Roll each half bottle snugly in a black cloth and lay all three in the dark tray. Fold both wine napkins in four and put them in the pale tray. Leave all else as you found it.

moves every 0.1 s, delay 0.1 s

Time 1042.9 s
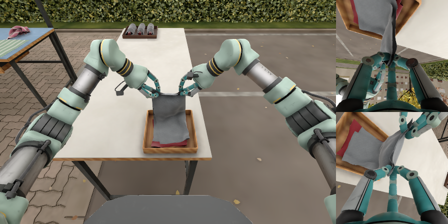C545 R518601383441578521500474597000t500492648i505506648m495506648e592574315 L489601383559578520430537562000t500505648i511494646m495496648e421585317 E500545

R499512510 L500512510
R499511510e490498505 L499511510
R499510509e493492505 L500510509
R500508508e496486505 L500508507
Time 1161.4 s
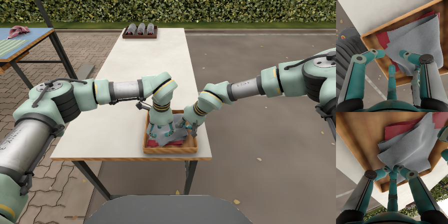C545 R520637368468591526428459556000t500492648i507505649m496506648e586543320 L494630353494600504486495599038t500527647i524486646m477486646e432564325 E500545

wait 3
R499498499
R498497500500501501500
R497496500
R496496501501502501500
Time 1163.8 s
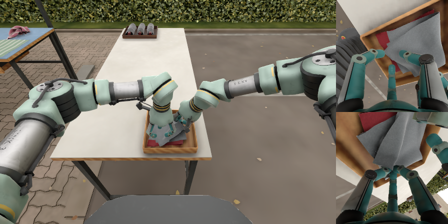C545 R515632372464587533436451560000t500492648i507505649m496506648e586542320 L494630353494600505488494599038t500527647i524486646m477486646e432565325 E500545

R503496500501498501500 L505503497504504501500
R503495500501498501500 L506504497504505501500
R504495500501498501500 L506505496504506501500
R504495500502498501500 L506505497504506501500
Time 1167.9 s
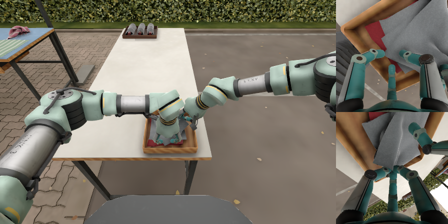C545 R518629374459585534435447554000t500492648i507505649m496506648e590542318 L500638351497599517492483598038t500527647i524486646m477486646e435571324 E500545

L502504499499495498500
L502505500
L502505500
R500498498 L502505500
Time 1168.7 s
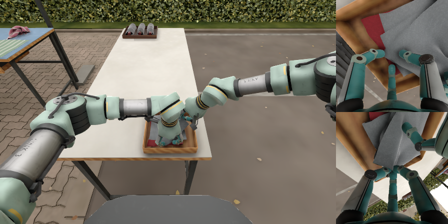C545 R518629374459585534435447554000t500492648i507505649m496506648e590542318 L502642352498599515487484598038t500527647i524486646m477486646e436575323 E500545

L496499503
L495499504
L495499504
L495499504
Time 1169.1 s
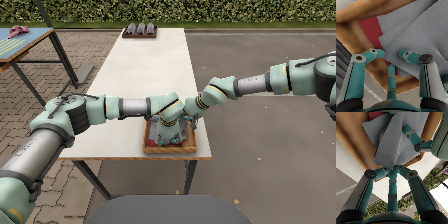C545 R518629374459585534435447554000t500492648i507505649m496506648e590542318 L501643354498599515487484598038t500527647i524486646m477486646e435574323 E500545

L495498503
L496498502
L497498501
L498498501
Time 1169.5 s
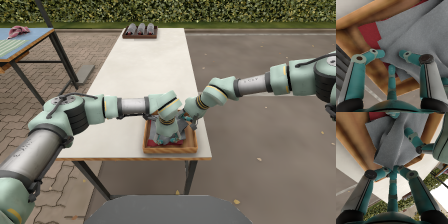C545 R518629374459585534435447554000t500492648i507505649m496506648e591542318 L500643355498599515486484598038t500527647i524486646m477486646e435574323 E500545

hold
hold
L499499499
hold
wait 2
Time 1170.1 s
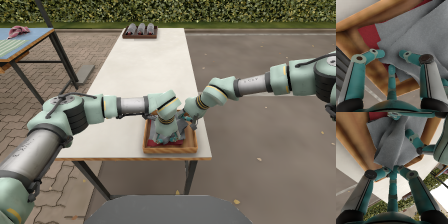C545 R518629374459585534435447554000t500492648i507505649m496506648e591542318 L499643356498599515487484598038t500527647i524486646m477486646e434574323 E500545

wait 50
L499499498t500496500i496502500m503502500
Lt500495500i493504500m507504500
Lt500495500i495503500m505503500
L499499498t500495500i496502500m504502500
Lt500495500i496502500m504502500
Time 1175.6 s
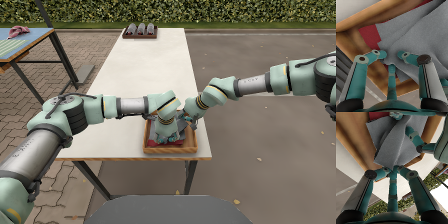C545 R518629374459585534435447554000t500492648i507505649m496506648e591542318 L499643355498599515487484598027t500522647i519489646m482489646e434574323 E500545

L499499498t500497499i496503499m504503499
Lt500493497i489506495m510506495
Lt500488494i484509491m516509491
Lt500489495i486508492m514508492
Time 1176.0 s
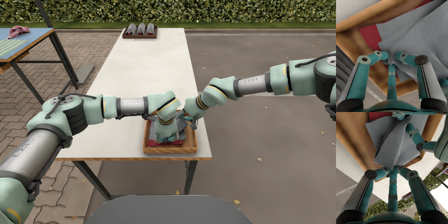C545 R518629374459585534435447554000t500492648i507505649m496506648e591542318 L499643355498599515487484598012t500516645i511493644m488493644e434574323 E500545

L499498498m509505496
Li493504497
hold
L499499498t500493497m509506495
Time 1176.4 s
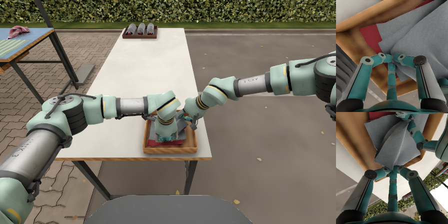C545 R518629374459585534435447554000t500492648i507505649m496506648e590542318 L499642355498599515487484598003t500512644i506497642m492495643e434574323 E500545

Li493504496
Lt500492497
Li492504496
hold
Lt500491496m510507494
Li492505495
hold
Li491505495
Lm511507494
hold
Lm511507493
Lt500490495
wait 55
R499499498 L500499499
R499500497 L500498499
R499501497 L500496499
R499502496m518486486 L499495499501499500500
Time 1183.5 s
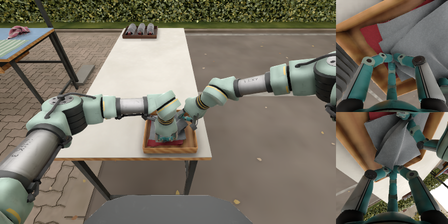C545 R518629374459585534435447554000t500492648i507505649m496506648e590542318 L499642355498599515486484598003t500512645i506497643m492495644e434574323 E500545

R499502496 L499493499
R498502495 L499492500
R498502495 L499492500
R498503495499500499500 L498492500
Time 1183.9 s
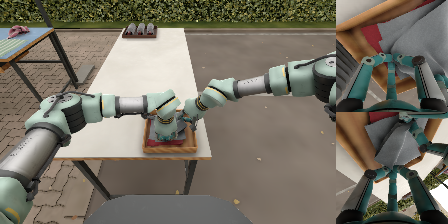C545 R517631373459585534435447554000t500492648i507505649m496506648e590543318 L499640355498599516486484598002t500512645i506497643m493495644e434573324 E500545

R499503495 L497493500
R499502495499500499500 L496493501
R498501495499500499500 L496494500
R498501496 L496494500
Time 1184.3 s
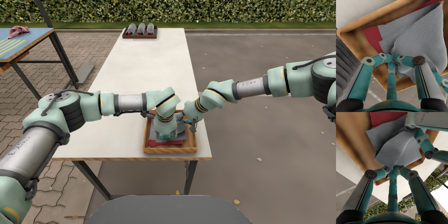C545 R517632372460586533434448554000t500492648i507505649m496506648e590543319 L498638355498599516486484598002t500512645i506497643m493495644e433571324 E500545

R498500497499500499500 L497496500
R499500497 L497496500
R499499497500500499500
L499498499
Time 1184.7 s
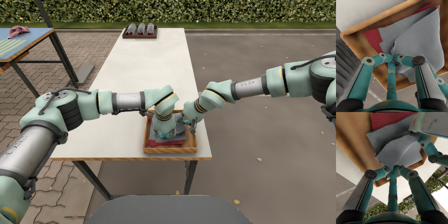C545 R517633371461586532433449555000t500492648i507505649m496506648e589543319 L497637356498599516486484598002t500512645i506497643m493495644e432570324 E500545

hold
hold
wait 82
L499498500
L498497500
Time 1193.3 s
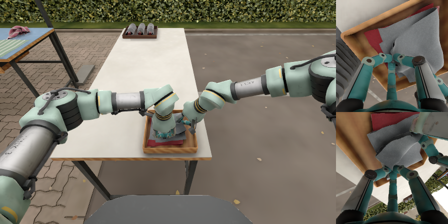C545 R517633371461586532433450555000t500492648i507505649m496506648e589543319 L497637356498599516486484598002t500512645i506497643m493495644e432571324 E500545

L497496501
R499499499499500499500 L496496502
L495496503
R499498499 L495495504
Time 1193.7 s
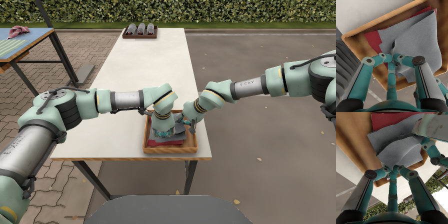C545 R517633371462587531433451555000t500492648i507505649m496506648e588543319 L496636357498599516486484598002t500512645i506497643m493495644e431570324 E500545

R500498499500501499500 L494495505499500500500
R500498499499501499500 L494495505
L494495505
R499499499499500499500 L494496505
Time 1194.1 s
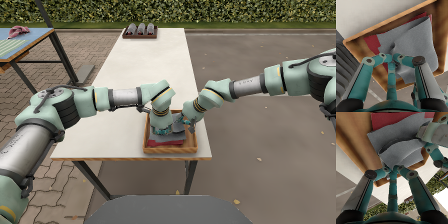C545 R517633372463588531433452556000t500492648i507505649m496506648e588542320 L494635359498599515486485598002t500512645i506497643m493495644e430569324 E500545

L494496505500501500500
R499499499500501499500 L494496505
R500498500500501498500 L494496506499500500500
R499498500499500498500 L494496507499499501500
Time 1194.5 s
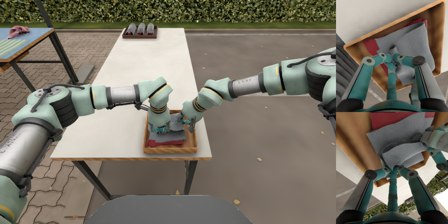C545 R517633372464588530433453557000t500492648i507505649m496506648e587542320 L492634361498599515486485598002t500512645i506497643m493495644e429568324 E500545

R499499500 L494497507499498501500
R498499500499500499500 L494497507498498502500
R498500500499500499500 L495497507
R498499500499500499500 L495497506498499502500
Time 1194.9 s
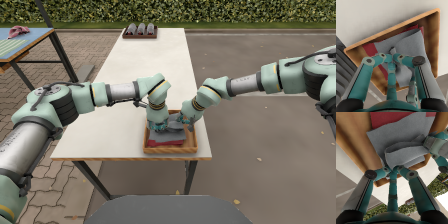C545 R517633373466589529432455557000t500492648i507505649m496506648e585542320 L490633364496599512485487598002t500512645i506497643m493495644e430566324 E500545

R499500500499500499500 L495498504
L496499502499499501500
R500501497499500498500 L497500499
R499501496 L498501497499499500500
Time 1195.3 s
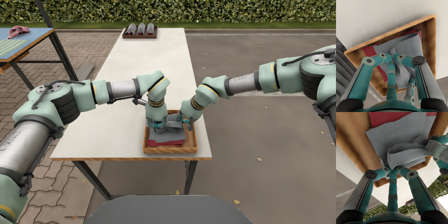C545 R516633373467590528431457558000t500492648i507505649m496506648e584542321 L488633366494599511484488598002t500512645i506497643m493495644e431566324 E500545

R499503494 L498503494
R499503494499500499500 L498504492
R500504493 L499505491
R500503494499500499500 L499504492
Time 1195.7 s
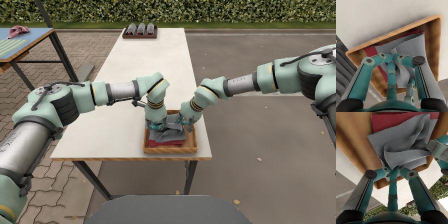C545 R516635371468591527430458559000t500492648i507505649m496506648e583542321 L488635364494599510483489598002t500512645i506497643m493495644e430567324 E500545

R500503494 L500503493
R499502495500500499500 L500502494
hold
hold
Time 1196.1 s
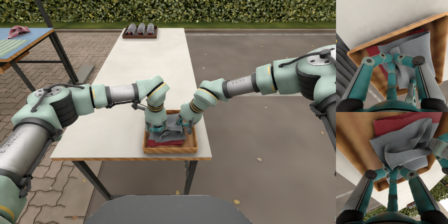C545 R516636370469591526430459559000t500492648i507505649m496506648e583542321 L488636362494599510483489598002t500512645i506497643m493495644e429568324 E500545

R500498498
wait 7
R500499498 L499499498
R500500497 L499500498
R501501497 L499501497
R501501496 L499501496
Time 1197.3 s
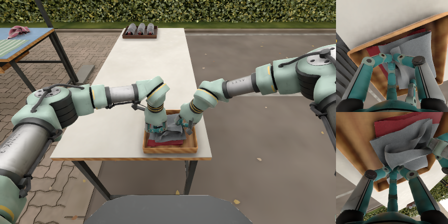C545 R516636370469591526430459559000t500492648i507505649m496506648e583542321 L488637362494599510483489598002t500512645i506497643m493495644e429568324 E500545

R501502495 L499501495
R501502494 L499502494
R501502495500501500500 L499502494501500501500
R501502496e497501501 L499501495
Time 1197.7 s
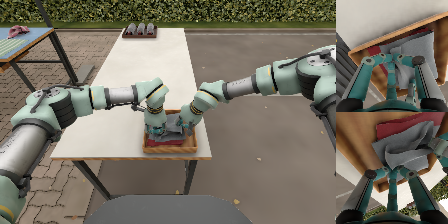C545 R517637368469591526430459559000t500492648i507505649m496506648e584543321 L488638360494599510483489598002t500512645i506497643m493495644e428569323 E500545

R501501496 L499500496
R501501496 L499500497
hold
R500499498
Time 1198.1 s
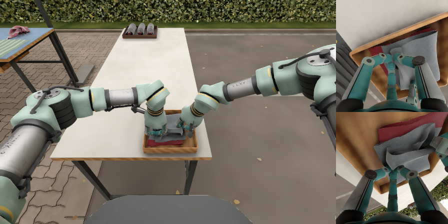C545 R517638368469591526431459559000t500492648i507505649m496506648e583542321 L487638359494599511483488598002t500512645i506497643m493495644e428569323 E500545

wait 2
L500499499500500499500t500492496i492504495m509506494
Lt500498499i500500499m502502498
L500498499t500507502i509495503m492496502
L500497499i510494504m491496503
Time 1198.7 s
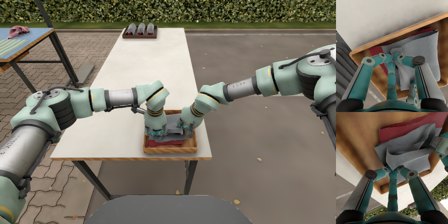C545 R517638368469591526431459559000t500492648i507505649m496506648e583542321 L487638359494599511483488598003t500512645i507496643m492495644e428569323 E500545

L500496499t500513502i515491504m486493503
L499496498t500508501i510494502m491495502
L499494498i506497500
L499493499m498499500
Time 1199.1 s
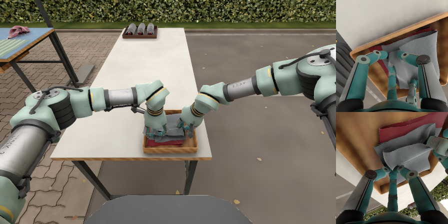C545 R517638368469591526431459559000t500492648i507505649m496506648e583542321 L487638359494599511483488598031t500524647i520488647m480488647e427569323 E500545

L500490499
L500490499
L500492498
L500495499
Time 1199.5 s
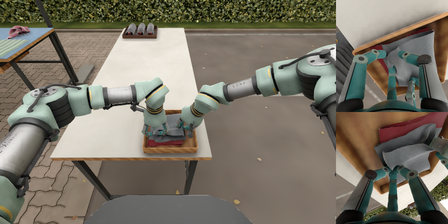C545 R517638368469591526431459559000t500492648i507505649m496506648e583542321 L487635359494599511483488598033t500524647i521488646m479488647e427567323 E500545

hold
hold
hold
L500499497
L499499496
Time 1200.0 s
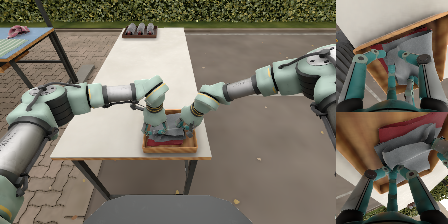C545 R517638368469591526431459559000t500492648i507505649m496506648e583542321 L487634359494599511483488598033t500524647i521488646m479488647e427567323 E500545

L498498494
L498498493499500500500
L498497492
L497497491
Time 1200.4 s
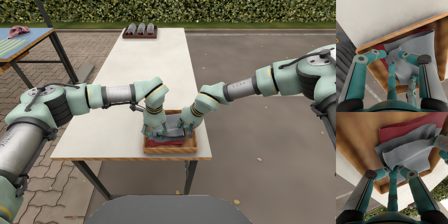C545 R517638368469591526431459559000t500492648i507505649m496506648e583542321 L487634357494599510483489598033t500524647i521488646m479488647e426567323 E500545

L496496491
L495496491
L495495491
L494495491
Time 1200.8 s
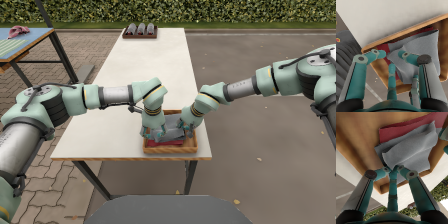C545 R517638368469591526431459559000t500492648i507505649m496506648e583542321 L486633355494599510483489598033t500524647i521488646m479488647e423566323 E500545

L495494491
L495494493
L495493494
L495492496
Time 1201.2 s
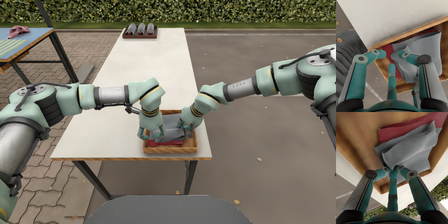C545 R517638368469591526431459559000t500492648i507505649m496506648e584542321 L484632352494599510483489598033t500524647i521488646m479488647e421565322 E500545

L496491496
L497490497
L497491497
L497491498
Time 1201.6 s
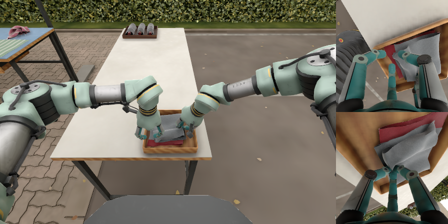C545 R517638368469591526431459559000t500492648i507505649m496506648e584542321 L482629351494599510483489598033t500524647i521488646m479488647e419563322 E500545

L498493498
L499494499
hold
hold
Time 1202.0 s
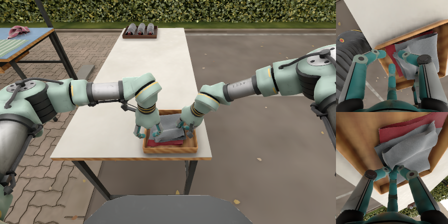C545 R517638368469591526431459559000t500492648i507505649m496506648e584542321 L482627351494599510483489598033t500524647i521488646m479488647e419562322 E500545

hold
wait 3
R501499499500500499500
R502500499499500499500
R502501499499501499500
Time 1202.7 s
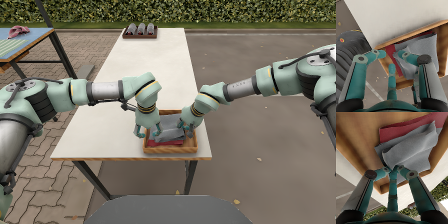C545 R518638368470592526430460560000t500492648i507505649m496506648e583542321 L482627351494599510483489598033t500524647i521488646m479488647e419562322 E500545

R502501499499501499500
R502501499499501498500
R503501499
hold
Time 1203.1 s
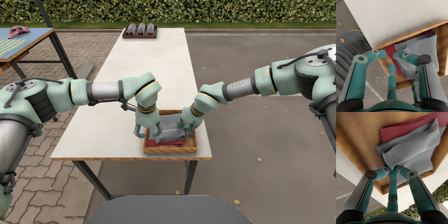C545 R519639368472593525430462561000t500492648i507505649m496506648e583542321 L482627351494599510483489598033t500524647i521488646m479488647e419562322 E500545

hold
hold
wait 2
R500499498499500500500t500516491i481488487m516487487
Rt500510494i488492492m509491492
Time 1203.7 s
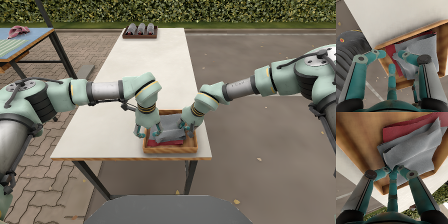C545 R519639368472593525430462561000t500492648i507505649m496506648e583542321 L482627351494599510483489598033t500524647i521488646m479488647e419562322 E500545

Rt500496498i503500497m494500498
Rt500491499i509503498m489503499
Rt500490499i510504498m487503499
Ri508504500m491503500
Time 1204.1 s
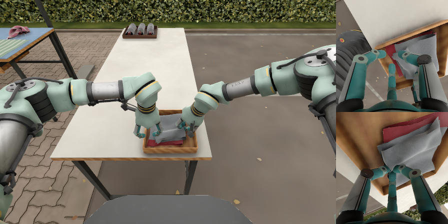C545 R519639368472593524430463561013t500484647i513507646m488508646e583542321 L482627351494599510483489598033t500524647i521488646m479488647e419562322 E500545

Rt500498499i503502500m496501500
Rt500497500i503502501m497502501
R500498498t500497500
R500497498t500496500i504502500m496503500
R501495498i503502500m497502500
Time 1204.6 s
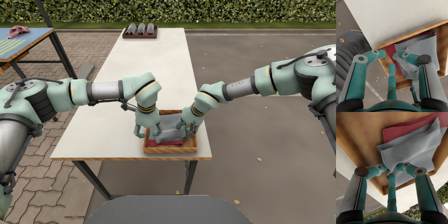C545 R519639368472593524430463561025t500479646i518510647m482510647e583542321 L482627351494599510483489598033t500524647i521488646m479488647e419562322 E500545

R501493498
R501491497
R502489497
R502485497
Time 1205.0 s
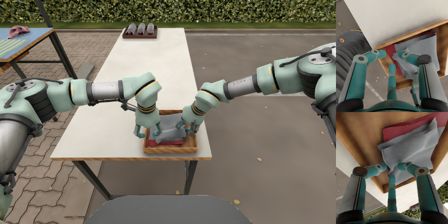C545 R520637367472593524430463561029t500478646i520511647m480511647e584540321 L482627351494599510483489598033t500524647i521488646m479488647e419562322 E500545

R503482496
R502478495
R501477496
R500483497
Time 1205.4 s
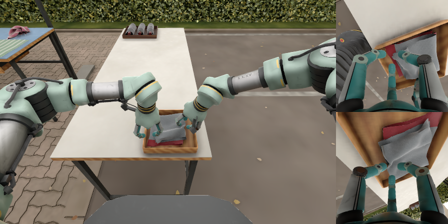C545 R520630367472593524430463561029t500478646i520511647m480511647e586535319 L482627351494599510483489598033t500524647i521488646m479488647e419562322 E500545

hold
hold
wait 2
R500499498
R500499498500501499500t500504500i496497500m504497500
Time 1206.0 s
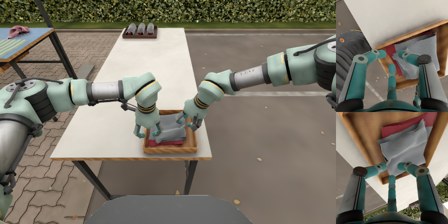C545 R520628366472593524430463561029t500478646i520511647m480511647e586534319 L482627351494599510483489598033t500524647i521488646m479488647e419562322 E500545

hold
R499499500t500504500i495497500m505497500
R499500501500501499500t500504500i495498500m505498500
R499501501499501498500t500504500i495498500m505498500
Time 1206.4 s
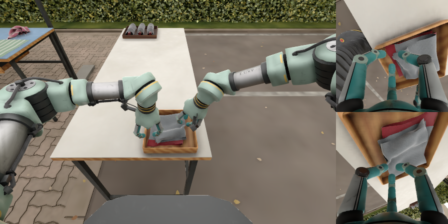C545 R520628367473593524431464562018t500482646i515508647m485508647e585534319 L482627351494599510483489598033t500524647i521488646m479488647e419562322 E500545

R499501501498501498500t500504501i495497500m505497500
R498501501498501498500t500504501i495497500m505497500
R497501501499502498500t500505500i495497500m505497500
R498502501499501498500t500506500i495497500m505497500
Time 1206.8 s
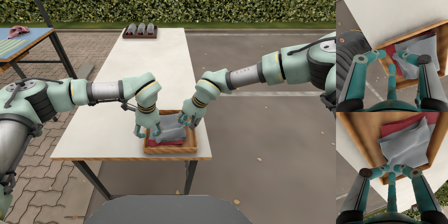C545 R520629368476594523431467564007t500488647i509505647m491505647e583534320 L482627351494599510483489598033t500524647i521488646m479488647e419562322 E500545

R499502500499501498500t500506500i495497500m505497500
R499501500499501499500t500505500i495497500m505497500
R499500500499501499500t500503499i496498498m504498498
Rt500506497i493496496m507496496
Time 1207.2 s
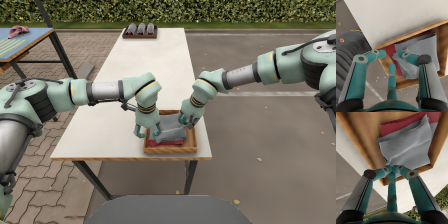C545 R520630368478595521431469565000t500492648i507504648m493504648e581535321 L482627351494599510483489598033t500524647i521488646m479488647e419562322 E500545

Ri493496496m507496496
Ri493496496m507496496
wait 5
R500499499
hold
hold
hold
R500499499
R499500500500501499500
R499502501499501499500i494496496m506496496
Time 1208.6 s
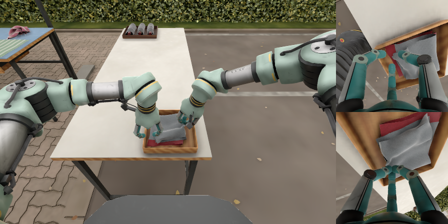C545 R519630369478595521431470566000t500492647i506504648m494504648e580535321 L482627351494599510483489598033t500524647i521488646m479488647e419562322 E500545

R498504501499502499500
R498506501498502498500e487504504
R497506501498502498500e483500504
Re484499504
